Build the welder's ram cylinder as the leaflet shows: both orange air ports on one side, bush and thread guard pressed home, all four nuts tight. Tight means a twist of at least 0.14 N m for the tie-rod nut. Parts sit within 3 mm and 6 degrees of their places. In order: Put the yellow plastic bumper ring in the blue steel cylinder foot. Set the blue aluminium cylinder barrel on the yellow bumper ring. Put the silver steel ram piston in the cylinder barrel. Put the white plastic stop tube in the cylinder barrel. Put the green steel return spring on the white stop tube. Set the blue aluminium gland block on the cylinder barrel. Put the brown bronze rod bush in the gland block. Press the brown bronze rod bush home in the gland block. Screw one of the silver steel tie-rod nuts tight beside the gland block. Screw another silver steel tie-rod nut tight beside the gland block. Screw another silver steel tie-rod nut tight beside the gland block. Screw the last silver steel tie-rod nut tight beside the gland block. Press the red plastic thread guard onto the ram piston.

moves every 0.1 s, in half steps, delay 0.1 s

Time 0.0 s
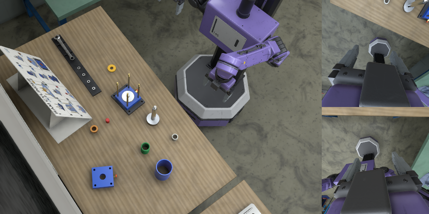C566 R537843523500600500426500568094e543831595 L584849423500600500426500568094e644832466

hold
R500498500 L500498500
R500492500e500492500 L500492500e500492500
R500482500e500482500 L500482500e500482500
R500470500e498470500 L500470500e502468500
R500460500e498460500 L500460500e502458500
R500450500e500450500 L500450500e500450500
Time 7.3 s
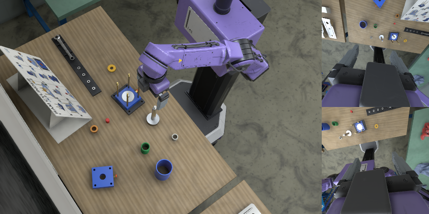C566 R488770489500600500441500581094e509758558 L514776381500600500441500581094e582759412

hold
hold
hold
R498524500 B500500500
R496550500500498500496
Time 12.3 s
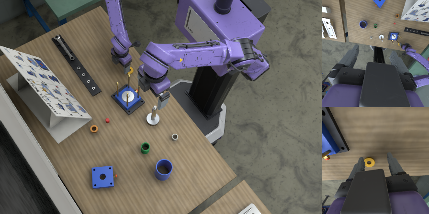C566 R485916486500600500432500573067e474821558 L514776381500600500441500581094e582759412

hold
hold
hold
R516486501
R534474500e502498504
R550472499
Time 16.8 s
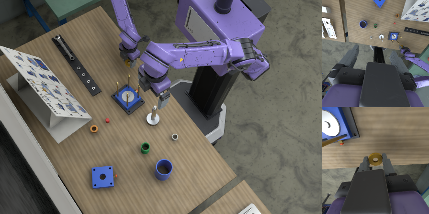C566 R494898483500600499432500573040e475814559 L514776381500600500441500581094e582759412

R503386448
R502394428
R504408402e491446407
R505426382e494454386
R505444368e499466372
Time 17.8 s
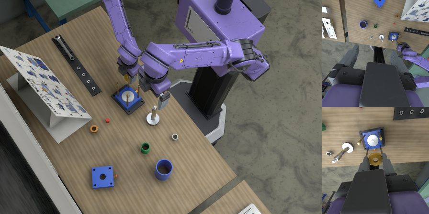C566 R495877446500600501432500573040e474802525 L514776381500600500441500581094e582759412

R498608492e493560478
R498612500e493564486
R498600502e497554486
R500582502e499542488
R500552502e498530496
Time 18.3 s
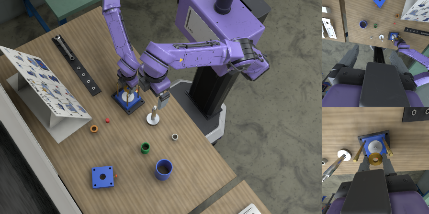C566 R495896445500600500432500573040e473811521 L514776381500600500441500581094e582759412

Re500514496
hold
hold
hold
hold
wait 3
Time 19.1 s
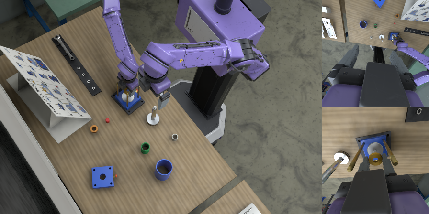C566 R495901445500600500432500573040e473814520 L514776381500600500441500581094e582760412

hold
R500510498
R498524498
R498542498
R498552498e502536492
R500554500e502536492
R500548500
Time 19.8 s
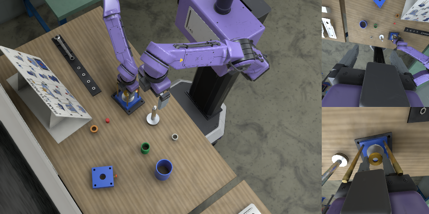C566 R494907445500600500432500573040e473819519 L514776381500600500441500581094e582760412

R500536500
R502528500
hold
hold
R500502500
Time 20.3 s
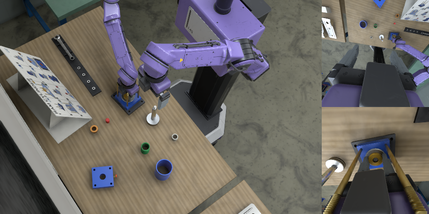C566 R494914445500600500432500573040e474822517 L514776381500600500441500581094e582760412

hold
hold
R500500500500500500512
hold
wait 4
R500476500 L504522496
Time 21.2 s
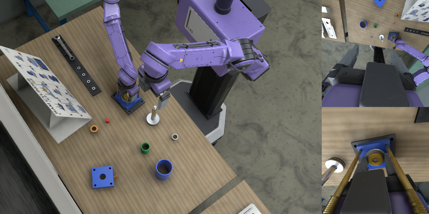C566 R494914445500600500432500573052e474822517 L514776381500600500441500581094e582760412

R500448500 L511548489500498500500
R500416500e495454516 L519586479
R502394500e495446524 L526612473500496500500
R500382500e499438522 L530632470
R500376500e501436522 L530642468500496502500
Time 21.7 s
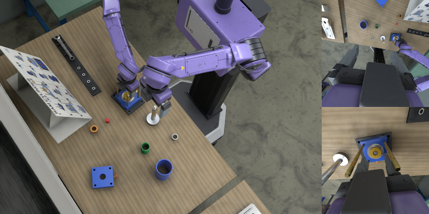C566 R494898445500600499432500573052e473813521 L518793377501600500440500580094e593755410

R498376504e505434520 L528644468500496502500
R498376506502496500500e505438526 L528644466500494500500
R493390522502480500500 L528644468
R486406537502460500500 L530644468498496500500
R479430559502434500500e494488572 L530644468498496502500
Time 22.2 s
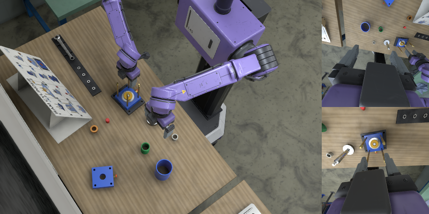C566 R493875447500600500426500567052e474802527 L523823370501600500437500578094e599757403

R470450576502412500500e491510590 L530644468500494502500
R465464590502396498500e492524602 L528646470
R463472596502390498500e496532608 L528646470500494500500
R462474598502388500500 L530646468
R462476598502388500500 L530644468498494500500e481542453
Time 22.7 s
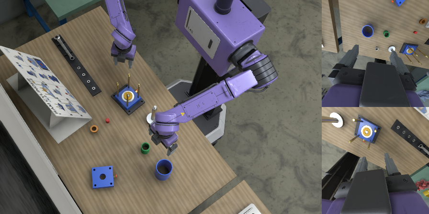C566 R487866465500600499400500505052e473805547 L529853364500600501435500576094e598762395

R465478596502392500500 L530644466
R467478588502398500500 L530644468500494500500
R472482573502418500500 L526642469
R479488555502438500500 L521634475500496502500
R488494533502464500500 L515614481
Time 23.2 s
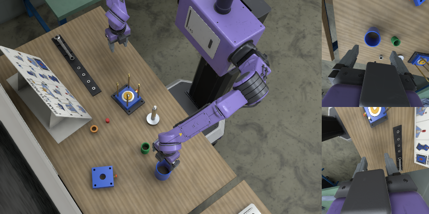C566 R481862481500600500418500443052e477810565 L534882357501600501432500574094e592773386

L509586488
L504552494
R500500502500498500500
hold
hold
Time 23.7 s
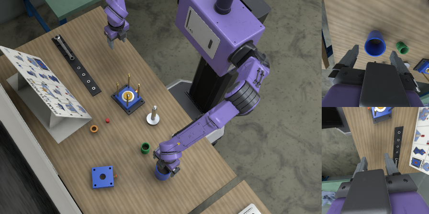C566 R481861483500600500423500437052e478810567 L536893356500600500432500573094e588779383

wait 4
L500500500
hold
hold
L500512500
L500526498
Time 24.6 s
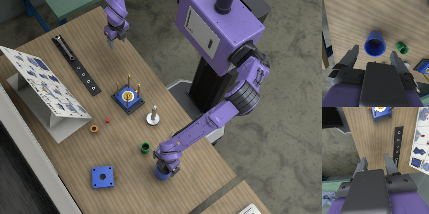C566 R481861483500600500423500437052e478810567 L536893356500600500432500573094e588779383

L500540498
L502548498
L500546500
L502540500
R500498500 L500524500498500500500
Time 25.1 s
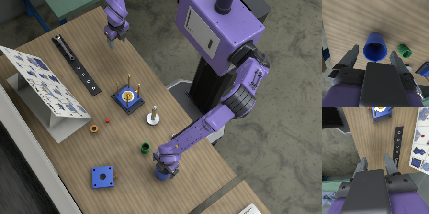C566 R481861483500600500423500437052e478810567 L536902356500600500432500573094e585784381

hold
hold
R500500500
hold
L500500500500500500460
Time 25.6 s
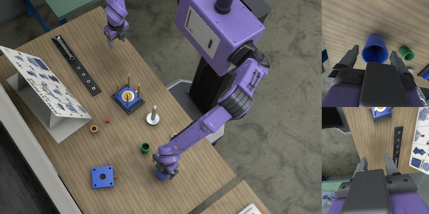C566 R481861483500600500423500437052e478810567 L536904356500600500432500573094e584785381

L500500500500500500460
L500500500500500500460
L500500500500500500490
L500500500500500500490
L500500500500500500490
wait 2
L500474502e514486501
L498446506
